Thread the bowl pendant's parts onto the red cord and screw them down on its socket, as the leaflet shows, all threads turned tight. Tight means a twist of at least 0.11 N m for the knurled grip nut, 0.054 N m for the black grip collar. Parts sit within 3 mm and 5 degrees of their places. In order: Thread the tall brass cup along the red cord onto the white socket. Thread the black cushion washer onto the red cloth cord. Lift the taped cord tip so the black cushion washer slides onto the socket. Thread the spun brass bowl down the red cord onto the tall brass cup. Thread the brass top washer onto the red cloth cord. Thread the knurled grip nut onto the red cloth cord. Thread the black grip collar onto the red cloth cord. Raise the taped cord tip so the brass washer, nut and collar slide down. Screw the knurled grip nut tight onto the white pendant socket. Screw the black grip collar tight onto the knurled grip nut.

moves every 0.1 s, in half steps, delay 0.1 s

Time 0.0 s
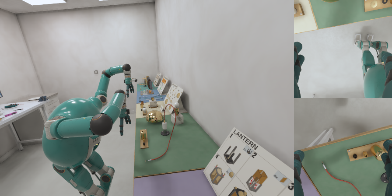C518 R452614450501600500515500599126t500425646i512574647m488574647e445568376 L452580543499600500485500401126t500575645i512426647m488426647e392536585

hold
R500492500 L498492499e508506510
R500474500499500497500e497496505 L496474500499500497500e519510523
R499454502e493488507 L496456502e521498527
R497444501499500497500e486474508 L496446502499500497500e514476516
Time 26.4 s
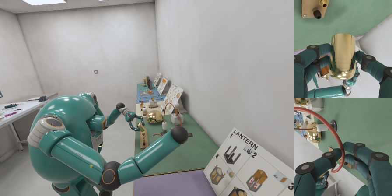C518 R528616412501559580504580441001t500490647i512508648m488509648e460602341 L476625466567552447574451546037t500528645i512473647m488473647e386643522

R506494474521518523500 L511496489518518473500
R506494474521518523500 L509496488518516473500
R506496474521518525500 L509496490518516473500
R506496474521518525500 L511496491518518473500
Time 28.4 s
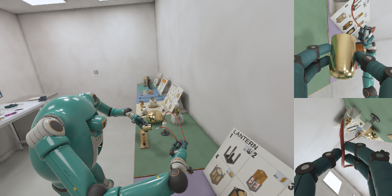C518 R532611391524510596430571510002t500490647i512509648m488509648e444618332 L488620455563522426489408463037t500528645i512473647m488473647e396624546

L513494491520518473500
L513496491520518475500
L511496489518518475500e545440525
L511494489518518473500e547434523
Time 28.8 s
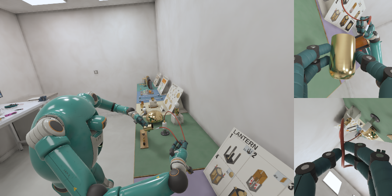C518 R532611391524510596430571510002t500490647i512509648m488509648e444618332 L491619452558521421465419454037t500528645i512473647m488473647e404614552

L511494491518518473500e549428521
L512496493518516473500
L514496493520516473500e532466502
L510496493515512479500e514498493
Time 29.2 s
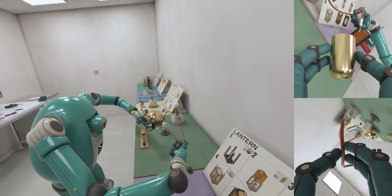C518 R532611391524510596430571510002t500490647i512509648m488509648e444618332 L493619450551520417444435449037t500528645i512473647m488473647e414599556

R500500500 L502498494e504508494
L500498498502502498500e500502498
hold
hold
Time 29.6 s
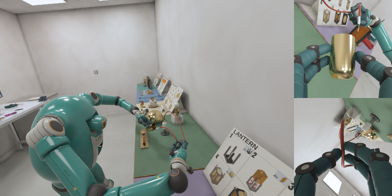C518 R532611391524510596430571510002t500490647i512509648m488509648e444618332 L494618449549521415437441449037t500528645i512473647m488473647e416599555

hold
hold
hold
L500498500
hold
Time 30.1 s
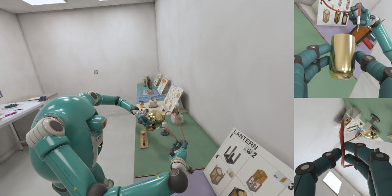C518 R532611391524510596430571510002t500490647i512509648m488509648e444618332 L494618449549521415437441449037t500528645i512473647m488473647e416599555

hold
hold
L501498478500506492500
L503496454503510484500
L505496444503512482500
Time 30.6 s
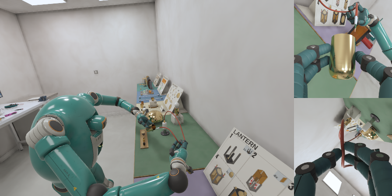C518 R532611392524510596430571510002t500490647i512509648m488509648e444618332 L494618446547519414433444451037t500528645i512473647m488473647e417600554

L505494450503512484500
L502498470
hold
L500500500500500500500
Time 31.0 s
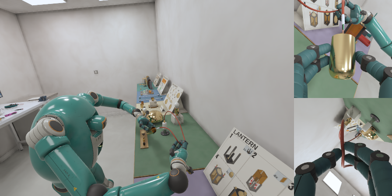C518 R532611391524510596430571510002t500490647i512509648m488509648e444618332 L495617437543517411426451454037t500528645i512473647m488473647e423605548

hold
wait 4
L500502502
hold
hold
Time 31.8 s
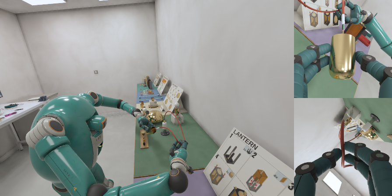C518 R532611391524510596430571510002t500490647i512509648m488509648e444618332 L495617437543517411426451455037t500528645i512473647m488473647e423605548

hold
L515486489
L531474478
L538470472502500502500
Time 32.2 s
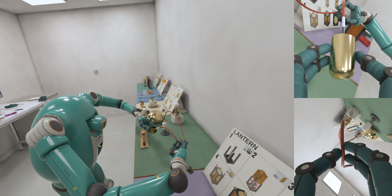C518 R532611392524510596430571510002t500490647i512509648m488509648e444618332 L497615436543517411426451455037t500528645i512473647m488473647e424605547

L536472474
L533472476500498502500
L533474476500498502500
L527478480
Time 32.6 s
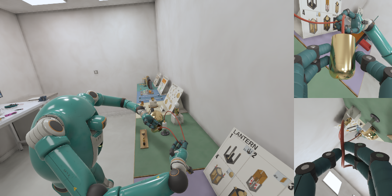C518 R532611391524510596430571510002t500490647i512509648m488509648e444618332 L504609430543518412427450454037t500528645i512473647m488473647e433601542

L521484485
L517488487
L515488489
L515490489
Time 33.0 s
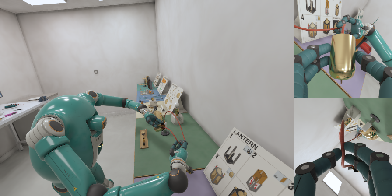C518 R532611391524510596430571510002t500490647i512509648m488509648e444618332 L509606426543518412427450454037t500528645i512473647m488473647e438600538

L513492491
L510494493
L508494494
L504496496
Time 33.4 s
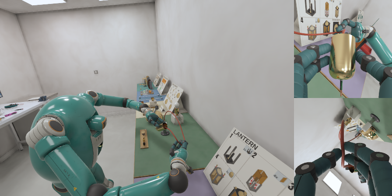C518 R532611391524510596430571510002t500490647i512509648m488509648e444618332 L512604424543518412427450454037t500528645i512473647m488473647e441599536

hold
hold
L508498492510504509500
L517494485519510515500
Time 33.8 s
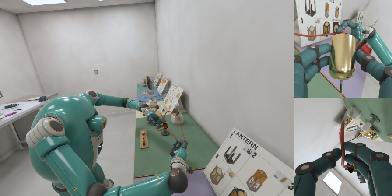C518 R532611391524510596430571510002t500490647i512509648m488509648e444618332 L512604424543519412427450453037t500528645i512473647m488473647e441599535

L519492481523512517500
L517496481523512519500
L519494481523512519500
L519492481523512517500
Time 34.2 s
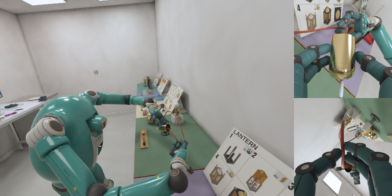C518 R532611391524510596430571510002t500490647i512509648m488509648e444618332 L516603420531539413430448451037t500528645i512473647m488473647e449591529

L519494481523510517500
L519494481523510517500
L517496479521512517500
L517498477521512515500
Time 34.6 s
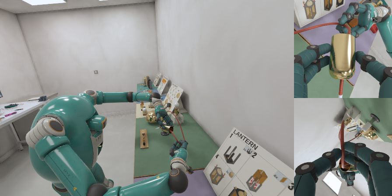C518 R532611391524510596430571510002t500490647i512509648m488509648e444618332 L519602416517557419432447449037t500528645i512473647m488473647e458582519

L518500475521510515500
L520500475521510515500
L520502473521510515500
L520504471519510515500
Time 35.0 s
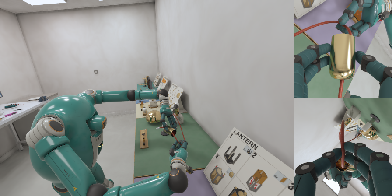C518 R532611391524510596430571510002t500490647i512509648m488509648e444618332 L523603411503570429434448446037t500528645i512473647m488473647e464574503

L518504475517508513500
L515504479514506509500
L513504483514506509500
L507504488510504507500
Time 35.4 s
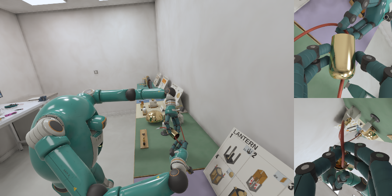C518 R532611391524510596430571510002t500490647i512509648m488509648e444618332 L526604405492577437435448445037t500528645i512473647m488473647e466567481

L500502494
hold
hold
hold
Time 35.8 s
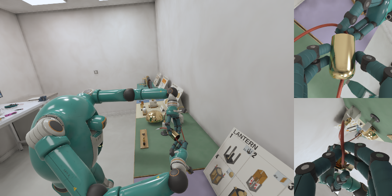C518 R532611392524510596430571510002t500490647i512509648m488509648e444618332 L526604404489579440435448444037t500528645i512473647m488473647e465563470

hold
hold
L502498498e499498490
Le499498488
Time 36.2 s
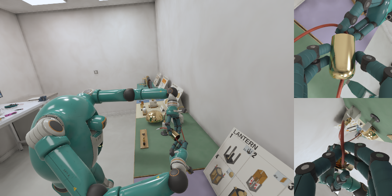C518 R532611391524510596430571510002t500490647i512509648m488509648e444618332 L527604404490579440435449444037t500528645i512473647m488473647e465563470

hold
hold
hold
hold
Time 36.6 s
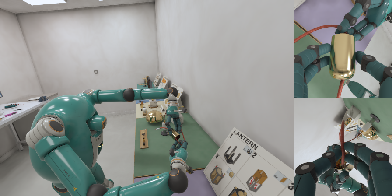C518 R532611391524510596430571510002t500490647i512509648m488509648e444618332 L527604404489579440435449444037t500528645i512473647m488473647e465563469

hold
R502502500
Rt500505498i500495498m500495498 Lt500493499i500507498
R504502500t500500498i500500498m500500498
R504504498t500495499i500505498m500505498
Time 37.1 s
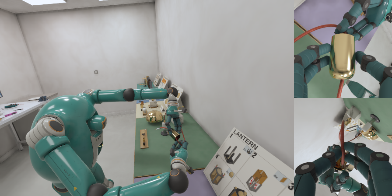C518 R533611391524510596430571510002t500490647i512509648m488509648e445618333 L527604404490579440435449444037t500528645i512473647m488473647e465563469

Rt500494499i500506498m500506498
R500502494t500497500i500502499m500503500 Li500505499
R496500474t500492500i500508500m500508500 Lt500493499m500505499
R489496451 Lm500504499
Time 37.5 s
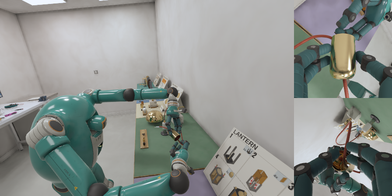C518 R533612391524510596430571510011t500485645i512514646m488514646e445618333 L527604404490579440435449444037t500528646i512474646m488474646e465563469

R483494449 Lt500494499
R480492461498502498500 Li500504499
R477492483493508490500i500501500 Lt500495498m500503499
R474488504487512479500
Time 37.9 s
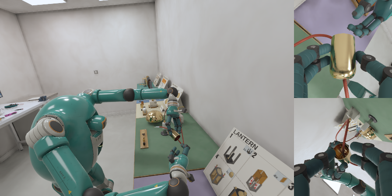C518 R530611381525511596431571510024t500479645i512520646m488520646e441617327 L527604404490579440435449444038t500528646i512473646m488474646e465563469

R469488520486514473500 Li500504499
R466488530484516473500 Lt500494499i500505499m500504499
R464488534486516473500 Lt500492498i500506498m500506498
R464488534486514473500e456526493 Lt500491498i500507498
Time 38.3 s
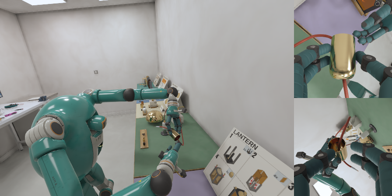C518 R524608385538516591445583508024t500479645i512520646m488520646e431623322 L527604404489579440435449444038t500528646i512473646m488473646e465563469

R466490534486514473500
R466488534484516473500 Lm500506499
R466488536484516473500
R466488534486514473500
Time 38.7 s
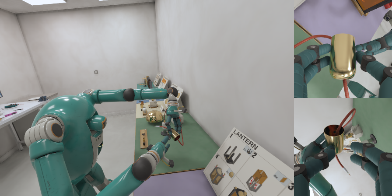C518 R516606392552517584464593502024t500479645i512520646m488520646e422627320 L527604404489579440435449444037t500528646i512474646m488474646e465563469

R466490534486514473500
R466490536486514473500
R466488536484514473500
R468490534484516473500
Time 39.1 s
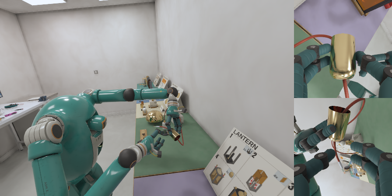C518 R509603399564515576484599494024t500479645i512520646m488520646e416631321 L527604404489579440435449444037t500528646i512474646m488474646e465563469

R474492535486516473500
R484494535485514475500
R502494534491510483500
R514498533
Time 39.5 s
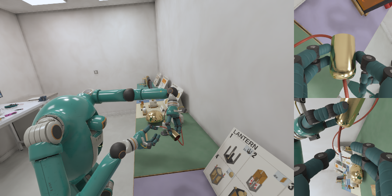C518 R504601407574509566503599483024t500479645i512520646m488520646e412639331 L527604404490579440435449444037t500528646i512474646m488474646e465563469

R513502523
hold
hold
R500500498
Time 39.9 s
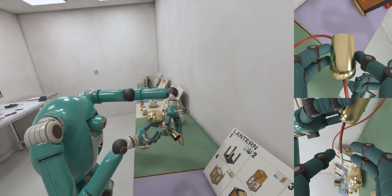C518 R506601412576508565505598482024t500479645i512520646m488520646e414641337 L527604404490579440435449444037t500528646i512474646m488474646e465563469

R502500498500498502500
R510500495506492506500
R519498489513484513500
R523496485517480515500
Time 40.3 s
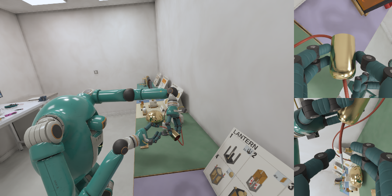C518 R507601411574509567503599484024t500479645i512520646m488520646e415639334 L527604404490579440435449444037t500528646i512474646m488474646e465563469

R523496485517480515500
R523498491517482515500
R522500497515484515500
R523500509510490509500
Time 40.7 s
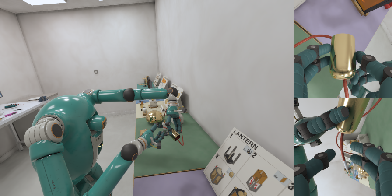C518 R512600409562507578493600497024t500479645i512520646m488520646e421631325 L527604404490579440435449444037t500528646i512474646m488474646e465563469

R523500517
R513500515500498500500
hold
hold
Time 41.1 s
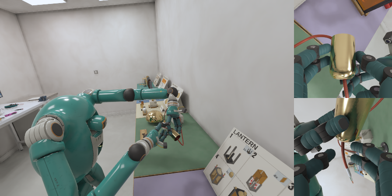C518 R516600411558506581489599500024t500479645i512520646m488520646e426629326 L527604404490579440435449444037t500528646i512474646m488474646e465563469

hold
hold
R504500508500502502500
R507500514t500504500i500496500m500496500
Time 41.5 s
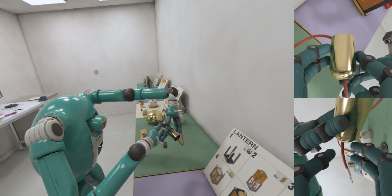C518 R516600411558506581489599500024t500479645i512520646m488520646e426629326 L527604404490579440435449444037t500528646i512474646m488474646e465563469

R505500512t500505500i500495500
Rt500505500m500496500
Rt500505500i500495500m500496500
Rt500505500i500495500m500496500
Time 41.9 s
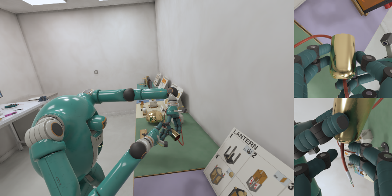C518 R517601414559507581489599500016t500483645i512516646m488517646e427630328 L527604404490579440435449444037t500528646i512474646m488474646e465563469

Rt500505500i500495500m500496500
Rt500505500i500495500m500495500
Rt500505500i500495500m500495500
Rt500505500i500495500m500495500
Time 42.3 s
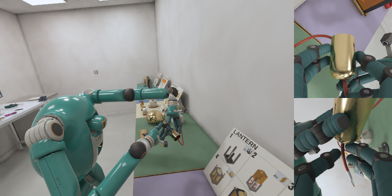C518 R517600413559507581489599500006t500489645i512511647m488512646e427630328 L527604404490579440435449444037t500528646i512474646m488474646e465563469

Rt500506500i500494500m500495500
Rt500502499i500493499m500494499
Ri500492499m500493499
Ri500496498m500492499
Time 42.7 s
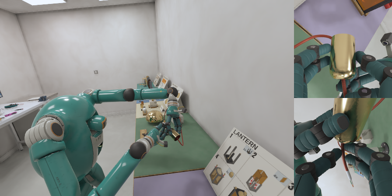C518 R517600413559507581489599500003t500489647i512510648m488510648e427630328 L527604404490579440435449444037t500528646i512474646m488474646e465563469

Rm500493499
Rm500492499
Rt500507497i500493497m500495497
Rt500510496i500491497m500494496
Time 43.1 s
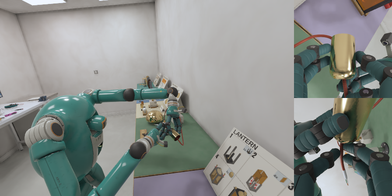C518 R517600413559507581489599500003t500487647i512508648m488507648e427630328 L527604404490579440435449444037t500528646i512474646m488474646e465563469

hold
Rm500494497
hold
hold
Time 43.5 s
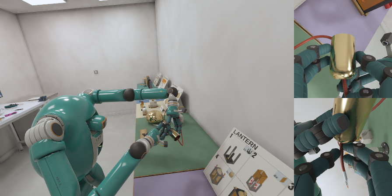C518 R517600413559507581489599500003t500487647i512508648m488507647e427630328 L527604404490579440435449444037t500528646i512474646m488474646e465563469

R497492510504500504500 L503496510498486506500
R495486520510498509500 L505492522493472512500
R492480528511498511500 L504490532493468514500
R490478529511498513500 L502488532493468516500i500506499m500505499
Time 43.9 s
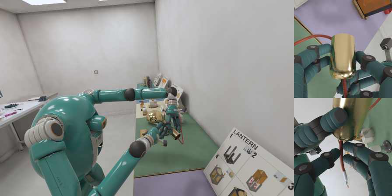C518 R516599415558506581486599504003t500487647i512508648m488507647e428630330 L527603406492578438444445438037t500528646i512474646m488474646e466565477

R488476527511498513500 L500488528493468520500
R488478527513498513500 L500492528493470522500
R488474529513498513500 L500492528495474524500
R486472531513498513500 L500492530496474526500
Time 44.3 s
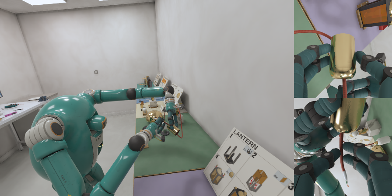C518 R514594421556504582476596512003t500488647i512508648m488507647e430632335 L528601413497574433468436430037t500528646i512473646m488474646e466568491

R486472529511498513500 L498490528496476528500
R486472529511498513500 L498492526496478530500
R486470529511498513500 L498494526494480530500
R486470527511498513500 L496494526494482530500
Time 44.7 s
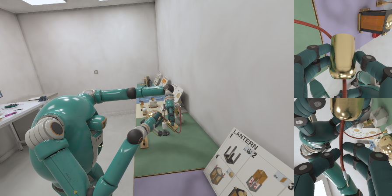C518 R511588428555501584467592521003t500488647i512508648m488507647e433633342 L528599419495572431495430428037t500528646i512473646m488474646e466568495

R486468525511498511500 L496494526494484532500i500506499
R486468525511498511500 L497494524494484532500
R486466525511496513500 L497494524494480530500
R486464527511496513500 L496492526492476526500m500505499
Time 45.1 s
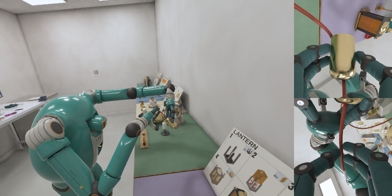C518 R508581434554499584458586528003t500488647i512507648m488507647e435634349 L527597424488567426521429432037t500528646i512473646m488474646e466568496

R486460527511498513500 L494492528489474523500
R486460527511498513500 L494492528489474523500
R486458525513498513500 L494490528491474523500
R487458521513498513500 L494490526491474521500
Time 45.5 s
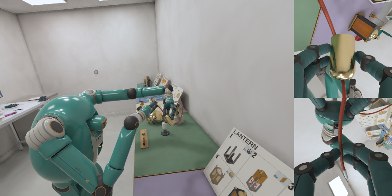C518 R505573440552497585449579534002t500488647i512507648m488507648e439632357 L526595430490559420547432444037t500528646i512473646m488473646e464571506

R487458521511498513500 L494492526491472519500
R489456521511498513500 L494492526491470519500
R489454519511498511500 L494490526491470519500
R491454519511498511500 L494490526491472519500
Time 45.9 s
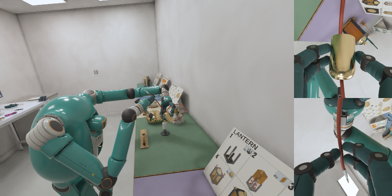C518 R503563445551494586441570540002t500488647i512507648m488508648e443630366 L525593435499553415568438461037t500527646i512473646m488473647e459574518

R491454517511498513500 L495490524491470519500
R493454516511498513500 L495490524491468517500
R493452516511498513500 L492488526493470518500t500493498i500505499m500505499
R493452514511498513500 L492488526493470516500
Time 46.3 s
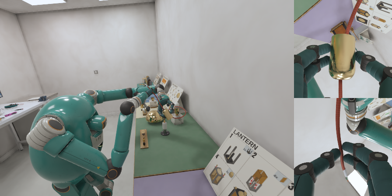C518 R501553448550491586435561545002t500488647i512507648m488508648e448625374 L524591441512549414583447482037t500527646i512473646m488473647e453575529

R495448512513498511500 L493490524495468516500
R495450512511498511500 L493490524495468516500i500506499
R497450510511500513500 L495486524495468514500e472464538
R500448508511500513500 L495488524495468514500
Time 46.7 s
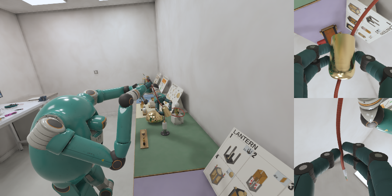C518 R499542451550487586429550549002t500488647i512507647m488508648e452619382 L523588446527548416590457505037t500527645i512473646m488473647e447571539

R500448506511498513500 L492488526497466514500
R500444506513498513500 L493484524499466514500
R502446504513498513500 L493486524499466514500
R504444502511498513500 L493488524499466512500
